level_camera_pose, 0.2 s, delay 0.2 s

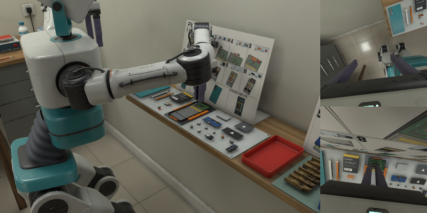R 131 528 1049, -1 100 -1, 60 0 -80, 13. L -299 351 1296, 0 100 0, 45 0 -89, 128. Base. Camera 569, -2 47 88, 100 4 0
R533632512499600499560500420013 L425588574500600500545500411128 B500500500

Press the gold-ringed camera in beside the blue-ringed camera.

R534636517500600500560500420011
